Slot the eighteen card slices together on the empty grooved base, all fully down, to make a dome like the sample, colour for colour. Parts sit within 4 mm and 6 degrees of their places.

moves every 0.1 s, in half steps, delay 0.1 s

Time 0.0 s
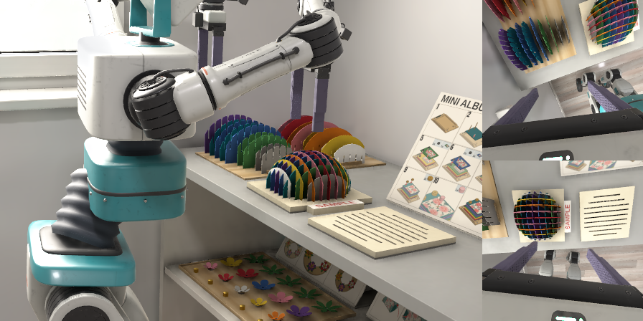C514 R545590698500600500530500404128e540536624 L486578773500600500530500405128e413527780

hold
R500496500 L500496500
R500484500e500484500 L500484500e500484500
R500468500e500468500 L500470500e500468500
R500458500e500458500 L500458500e500458500
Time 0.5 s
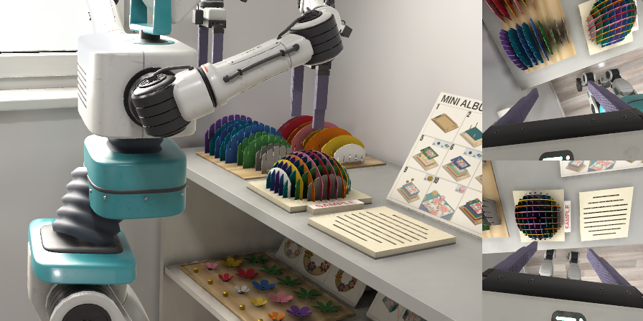C514 R545587698500600500530500404128e540534624 L486575773500600500530500405128e413526780

R500450500e499454501 L500448500e500454497
R500450500e499456501 L500450500e500454497
R500458500e500460500 L500458500e500458500
R500462500e500460500 L500460500e500460500
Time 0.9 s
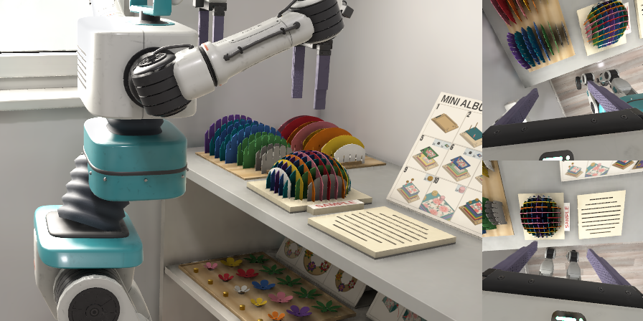C514 R545577698500600500530500404128e540524624 L486564773500600500530500405128e413516779

R500462500e500460500 L500462500e500462500
R500462500e500462500 L500464500e500462500
R500464500e500462500 L500464500e500462500
R500464500e501462499 L500464500e500462500
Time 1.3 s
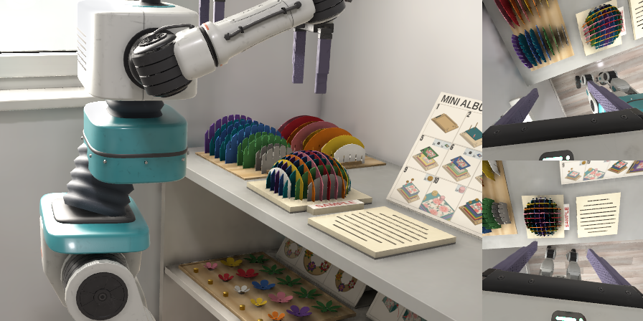C514 R545568698500600500530500404128e540516624 L486556773500600500530500405128e413507779

R500470500e503464497 L500470500e498466504
R500484500e504478499 L500484500e498480504
hold
hold
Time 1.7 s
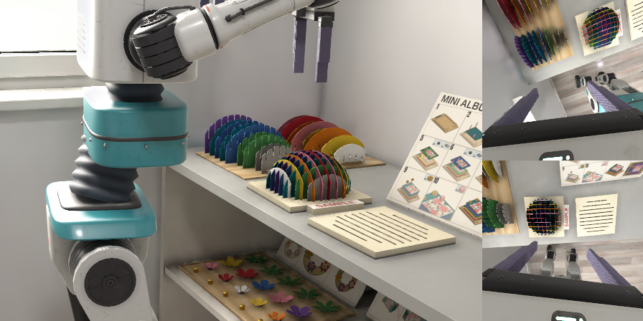C514 R544563698500600500530500404128e541508624 L485551773500600500530500405128e413500780

hold
hold
hold
B503500495
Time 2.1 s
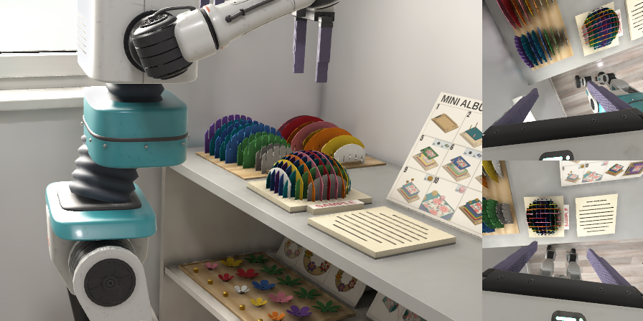C514 R545563698500600500530500404128e541509624 L486551773500600500530500405128e413500780

B509500481
B517499464
R506502497 L506500497 B524499449
L506500497 B528499440
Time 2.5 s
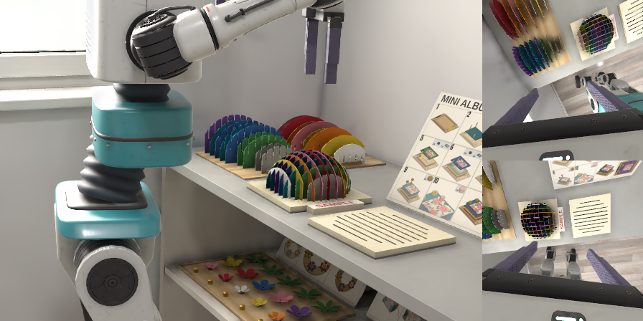C514 R552563691500600500522500402128e542508619 L499551770500600500522500403128e424500783

B530498438
L500500500 B528498442
B523499451
B516500466
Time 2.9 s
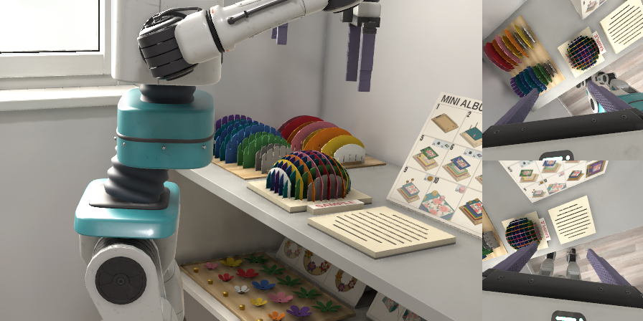C514 R570563672500600500504500400128e546509604 L533551760499600500504500400128e460500786

B507500483
L494498503 B501500489
L494498503 B499500480
L500500500 B499500469
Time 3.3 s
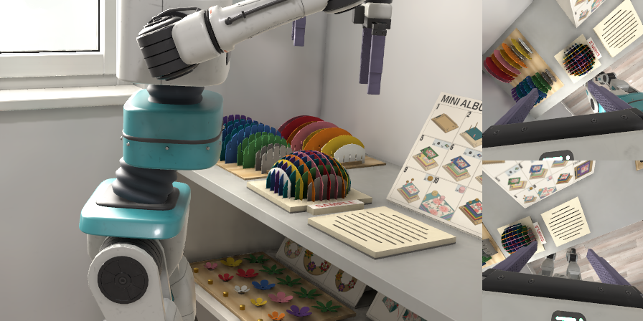C514 R573563666500600500497500400128e546509597 L541550756500600500498500400128e474500786

B500500468
B501500480
hold
R498500504
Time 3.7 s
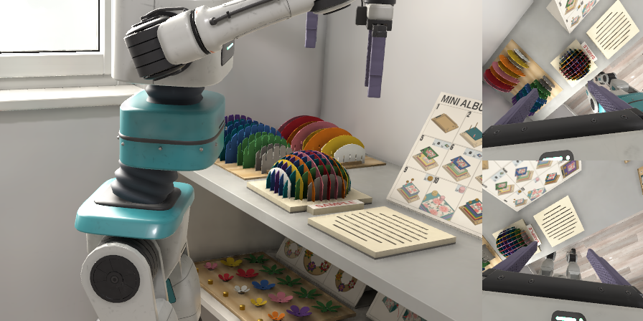C514 R574563657500600500490500401128e541509591 L549550749499600500490500400128e484500785

L499500501
hold
hold
hold
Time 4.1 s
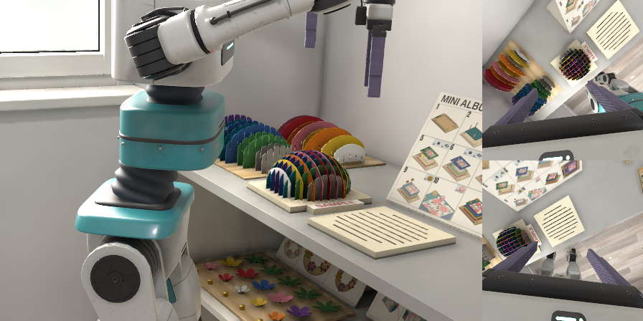C514 R573563658500600500490500400128e541509591 L548551750500600500490500400128e484500785

R480500464 L494526514500494500460
R459500426 L488556528500488500460
R449498413 L482576536500478500460e467542520
R449498413 L479588542501470499500e450524508
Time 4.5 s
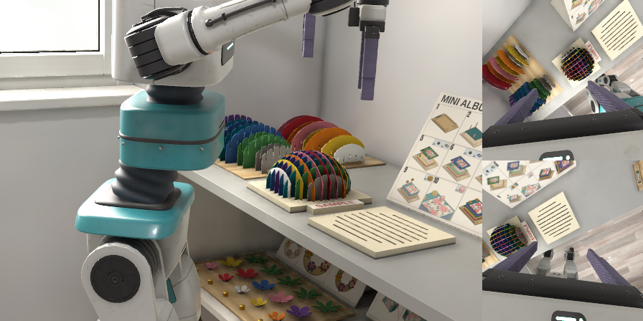C514 R568563647500600500490500400128e540509582 L547559754500600499497499400121e483506788

R449500413 L477594546501466499460e445516502
R449500413 L477594546500464500460e451502494
R451500412 L476594547501464501460
R451500412e449508419 L474594546501466501464
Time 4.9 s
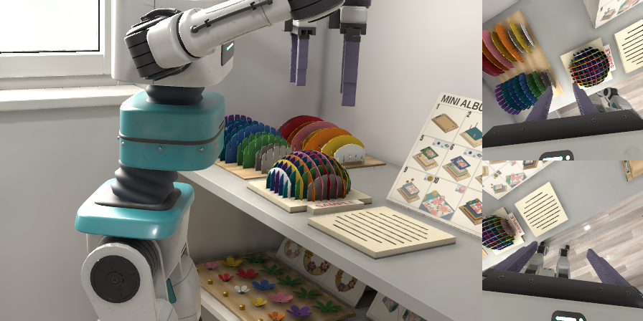C514 R556563629501600500490501400128e532510561 L542580764500600499524499403041e472510789

R450500415e443508425 L477592543500468500500
R450500415 L479588542501470499500
R452498414 L483568535503478500500
R453498418 L489544524503490500500
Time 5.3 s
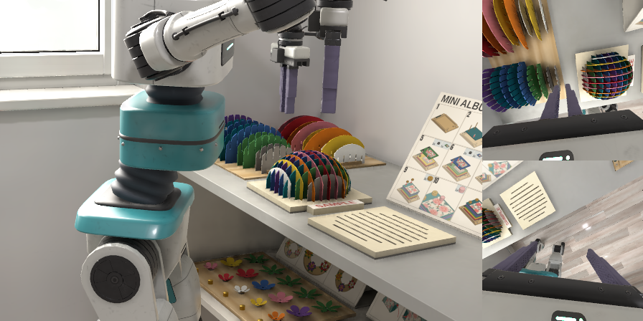C514 R546563610501600500490501400128e519513544 L537600774500600499546500411016e467508787

R469500449 L494522511
L498506504500500500500
hold
hold
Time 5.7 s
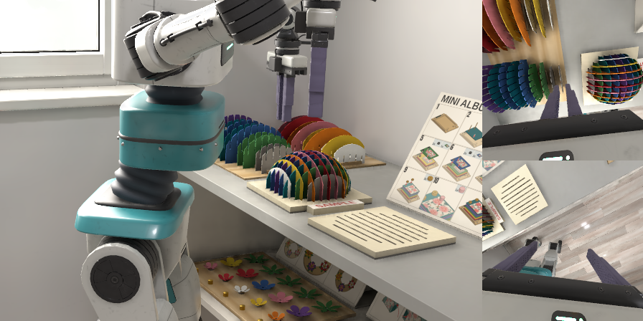C514 R540563601500600500490500400128e510516535 L536604776500600500548500412016e467508787

L496512498
L492526500
L491528503500498500500
L494520503
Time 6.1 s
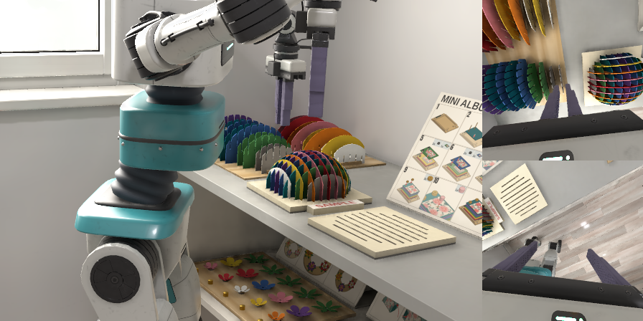C514 R540563601500600500490500400128e510516535 L535608776500600500548500412016e468508788

L497510503
hold
hold
hold
L500522500
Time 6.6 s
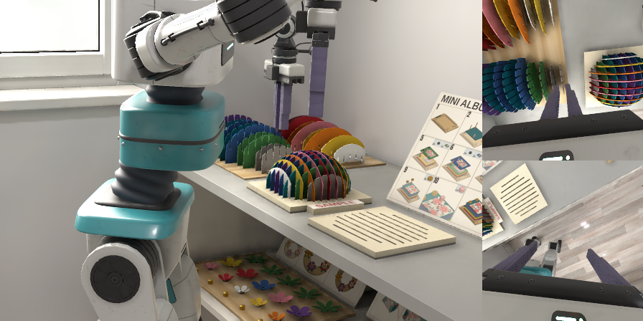C514 R540563601500600500490500400128e510516535 L534610776500600500549500413016e468509788

L500546500
L500558500
L500560500
L499546499
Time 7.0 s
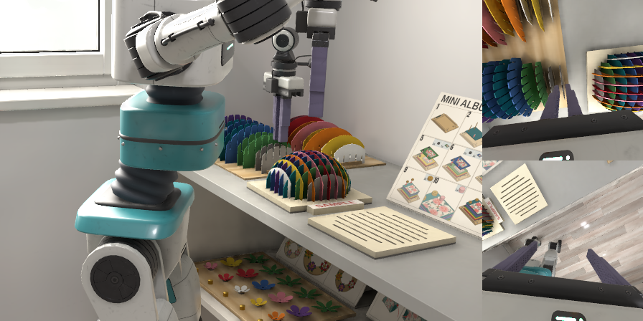C514 R540563601500600500490500400128e510516535 L534620777500600500549500413016e472511789

L499528499
L500514500
hold
hold
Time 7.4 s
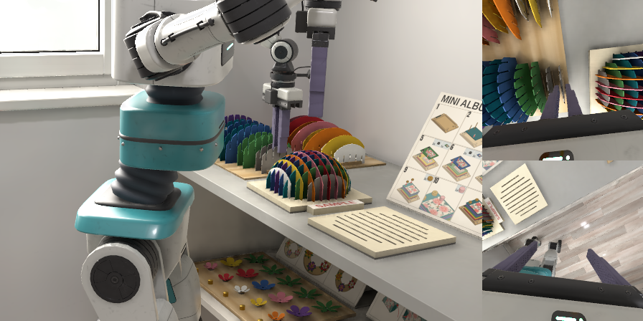C514 R540563601500600500490500400128e510516535 L534626776500600500549500413016e475514791

hold
L500498500500500500484
hold
hold
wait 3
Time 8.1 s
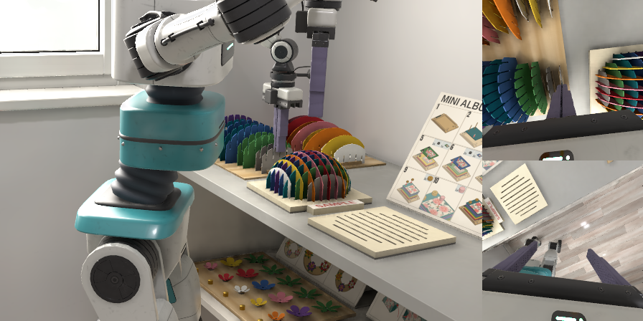C514 R540563601500600500490500400128e510516535 L534626777500600500549500413002e475514791

hold
hold
Le494510503
Le486522505
Le481528506
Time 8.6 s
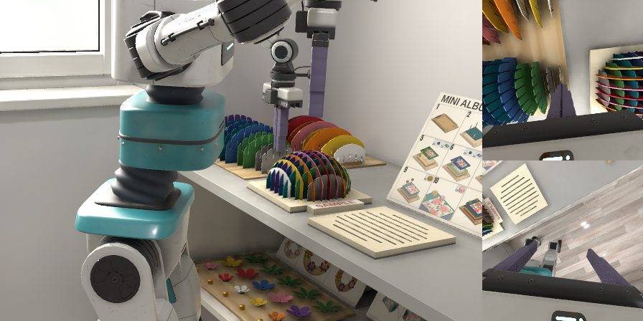C514 R540563601500600500490500400128e510516535 L534626777500600500549500413001e474515791

Le481530506
Le483530505
Le484530504
Le481530504
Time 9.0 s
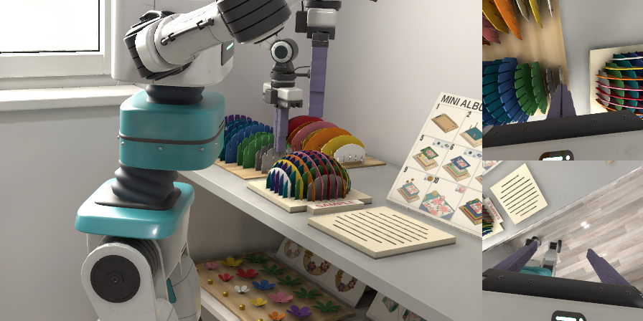C514 R540563601500600500490500400128e510516535 L534626777500600500549501413001e471522793

Le481530504
Le486530502
Le490530501
Le484528501
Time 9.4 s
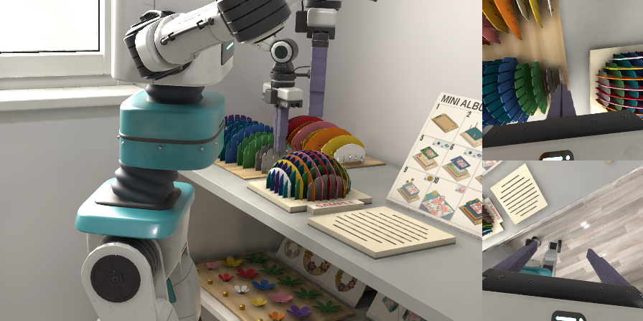C514 R540563601500600500490500400128e510516535 L534626777500600500549501413001e467528793

Le489532500
Le489532500
Le486532500
hold
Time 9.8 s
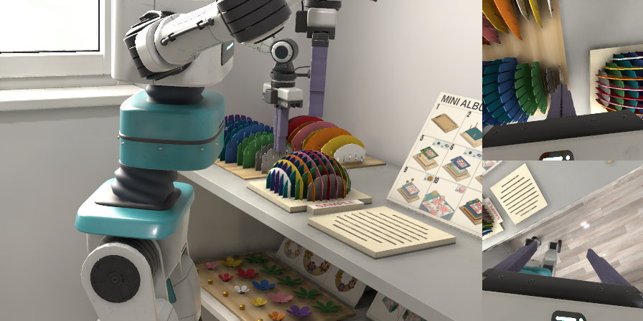C514 R540563601500600500490500400128e510516535 L534626777500600501549501413001e465535793

hold
L501470499
L501438499e480508497
L500414500
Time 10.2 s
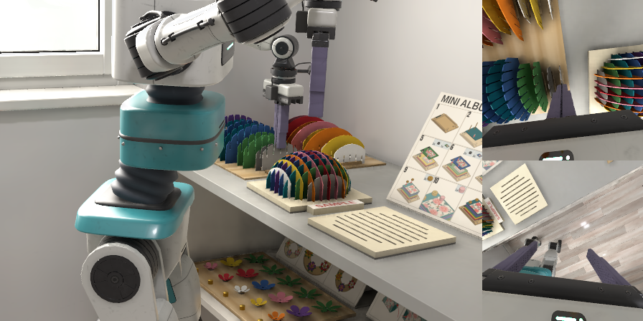C514 R540563601500600500490500400128e510516535 L534621776500600500549500413001e463537793

L499400501
L499394501
L500394500500502500500
L504400493500506500500
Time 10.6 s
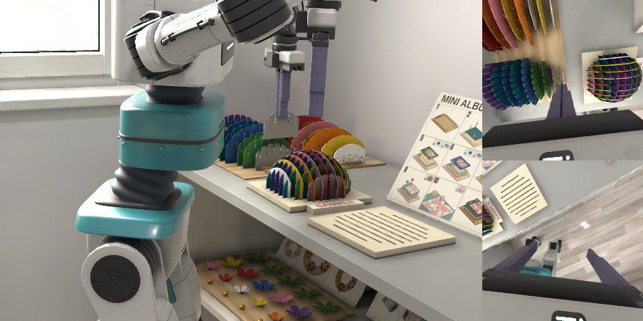C514 R540563601500600500490500400128e510516535 L534599776501600500549500413001e461538792

L509410483500514503500
L527432461500522503500e559480510
L543456438500530500500
L552480421501534501500
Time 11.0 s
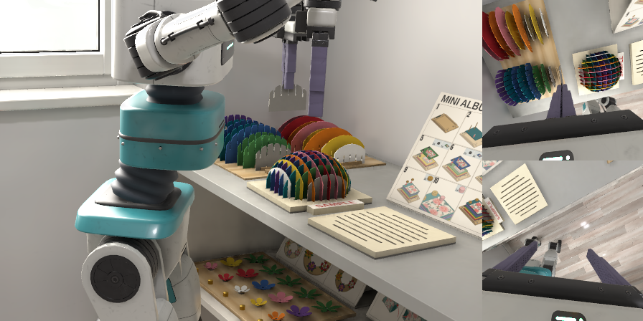C514 R540563601500600500490500400128e510516535 L538581770501600500537500407001e468537794

L555494415500536500500
L557500414499536501500
L557500414499536501500
L557500414499538499500
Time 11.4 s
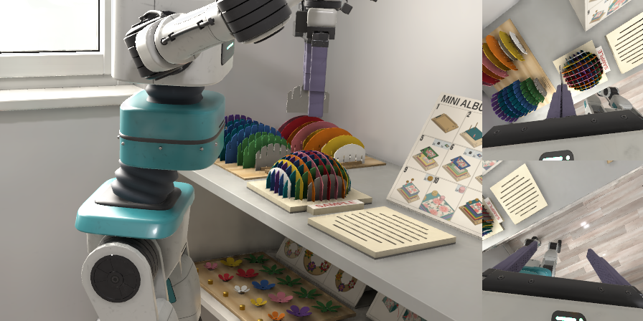C514 R540563601500600500490500400128e510516535 L551579751500600500510500400001e491537795

L555500415499538499500
Re499500499 L556498417500536500500e600500461
L558500416500536500500
L558504416499536499500
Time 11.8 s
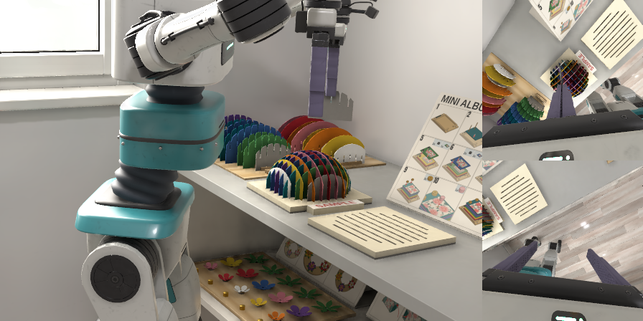C514 R540563601500600500490500400128e510516535 L563579732499600500481500402001e516538788

Re499500499 L555512415499536499500e575492449
L554520417499536499500e567490448
L554526420500536497500e563502444
L553536423500536497500e559510440
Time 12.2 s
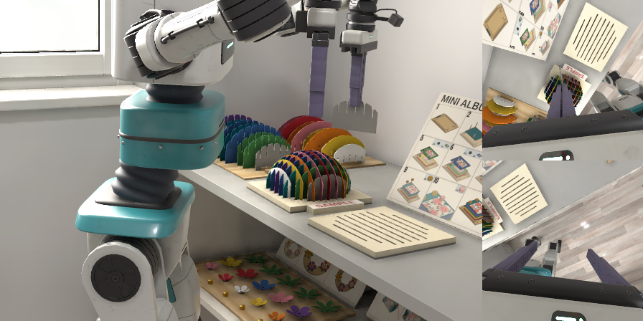C514 R540563601500600500490500400128e510515535 L575582713499600500454500411001e534537775

L553542423499536499500e553514439
L551548425499538499500
L549552429499538499500
L548558431499536499500
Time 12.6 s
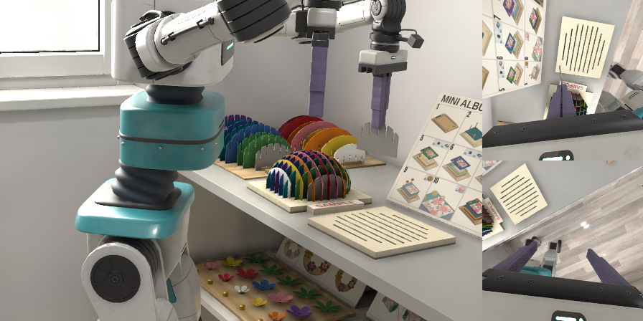C514 R540563601500600500490500400128e510516535 L586592696499600500431500428001e547539760

L548560431500534497500
L546562432500528497500
L546560435497520497500
L536548450499512499500
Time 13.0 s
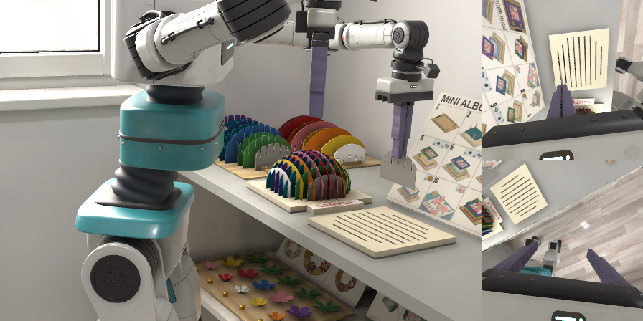C514 R540563601500600500490500400128e510516535 L596606680499600501416500446001e555545744

L525532468
L513516485
L506506497
R500500500
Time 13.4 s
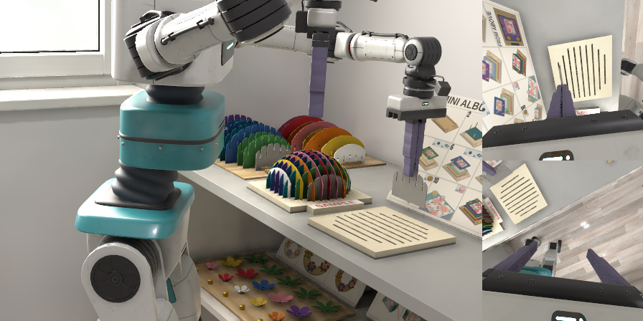C514 R540563601500600500490500400128e510516535 L601612674499600500414500449001e557548735

L500500500499500499500
hold
hold
L507500499500498500500
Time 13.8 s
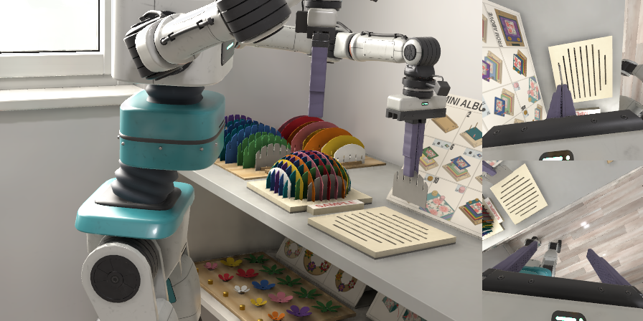C514 R540563601500600500490500400128e510516535 L601612674500600500414500449001e557548735

L514500498500496500500
hold
hold
hold
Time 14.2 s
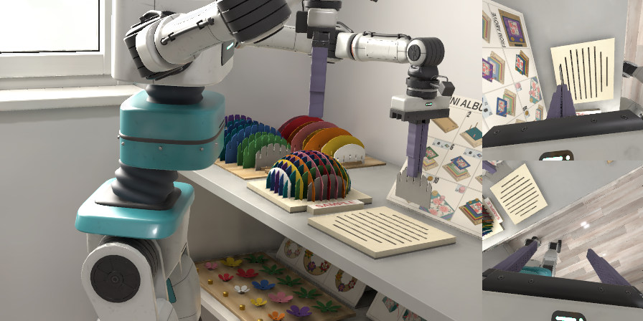C514 R540563601500600500490500400128e510516535 L603612674500600500415500448001e557548734

L504518496511500506500
L506534492519500512500
L502536493514500509500
L500532500
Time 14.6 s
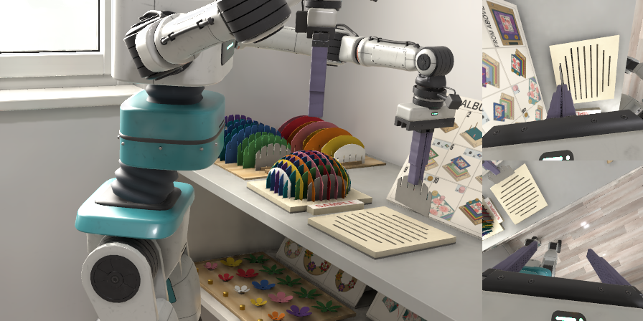C514 R540563601500600500490500400128e510516535 L603616672494599508415500448001e558548726

L500518503
hold
hold
L501506499
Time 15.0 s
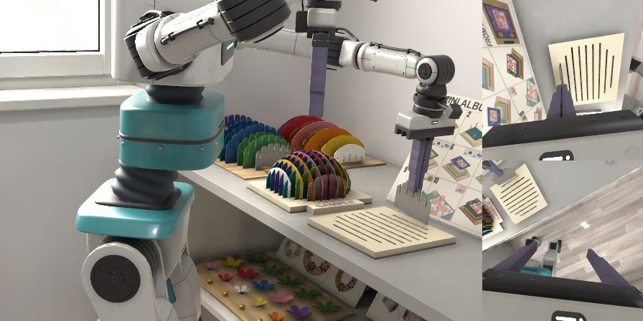C514 R540563601500600500490500400128e510516535 L603620673494599509415500448001e558550724

L501510499
L501512499e502498496
L501510499
L501506499
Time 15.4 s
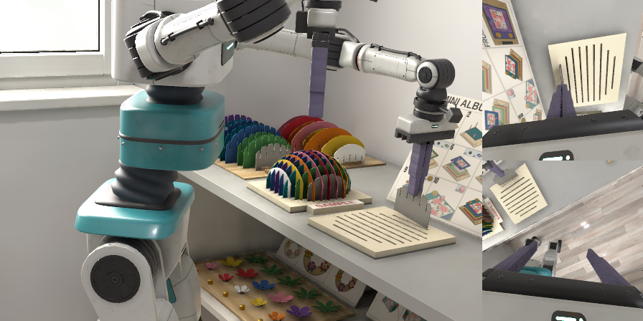C514 R540563601500600500490500400128e510516535 L604622673494599509415500448001e558550723

L502504496
L500506497497502497500
L500512500493502496500
L499516501490500495500
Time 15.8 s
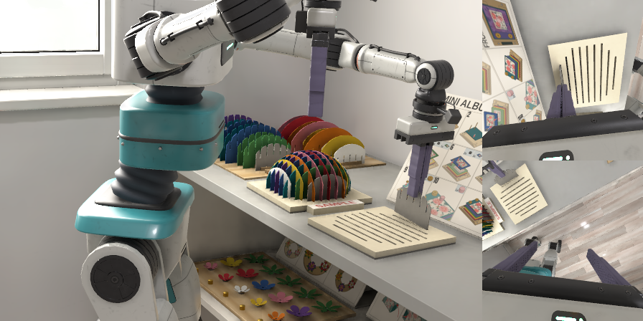C514 R540563601500600500490500400128e510516535 L603623673496600508414500448001e558551724

L499516501489500494500
L499512501490500493500
L499510501492500494500
L499506501
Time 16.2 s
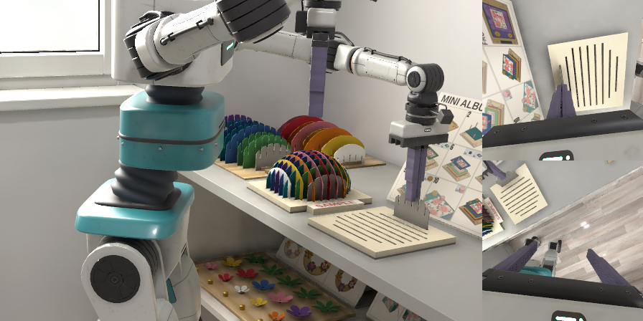C514 R540563601500600500490500400128e510516535 L603626674500600502414501448001e557553731

L500504500497500500500
hold
hold
L501500499500500500511
hold
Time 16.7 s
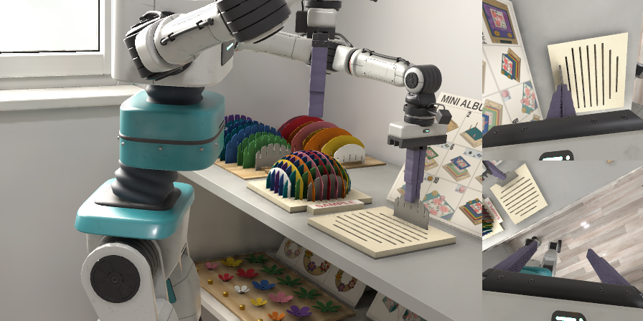C514 R540563601500600500490500400128e510516535 L603626674500600500414500448001e557554733

hold
hold
hold
L499500501
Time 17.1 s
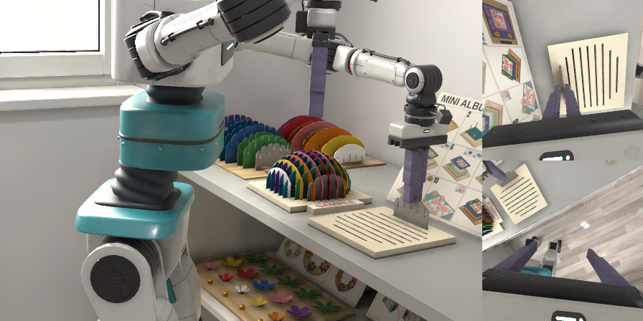C514 R540563601500600500490500400128e510516535 L603626673500600500414500448012e557554733

hold
hold
L500500500
L500496500
L500472500
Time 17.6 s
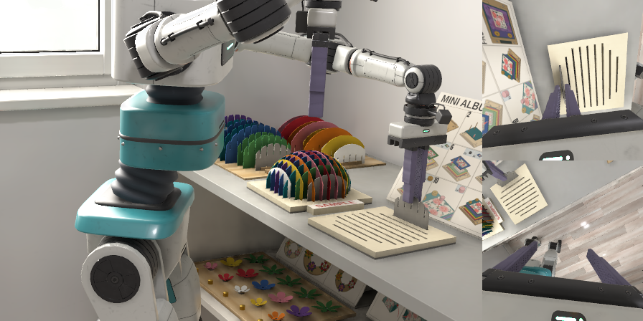C514 R540563601500600500490500400128e510516535 L603626674500600500414500448012e557554733

L500440500
L500414500
L499402501500498500504
L494404508500494500500e504448507
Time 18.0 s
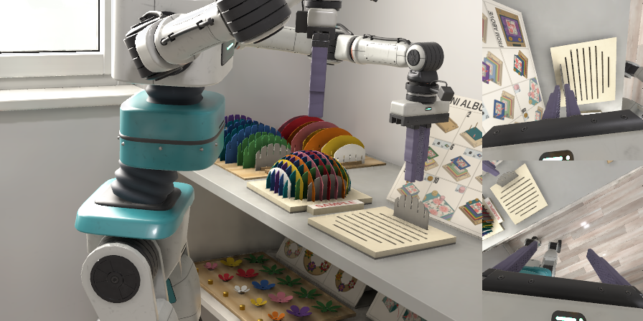C514 R540563601500600500490500400128e510516535 L603611674500600500415500448012e557549734

L487416521500488500500
L470440544500478500500
L454464568500470503500
L446484580500466503500
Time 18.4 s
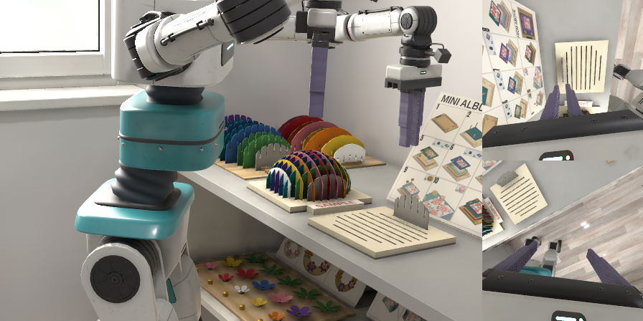C514 R540563601500600500490500400128e510516535 L598595681501600500422501437016e556540740

L443498586500466503500
L442506587501464501500
L441510586501464501500
L441514586500464503500
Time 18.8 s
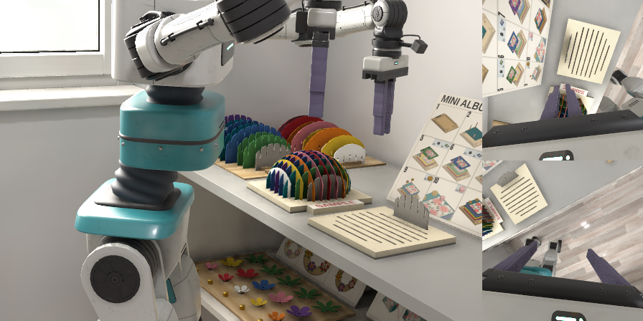C514 R540563601500600500490500400128e510516535 L586594700501600500442501419016e547541760

L442514584500464503500e431502576
L443516586500462503500e424498571
L443516586499462501500e416498568
L442518584499464501500e409496564
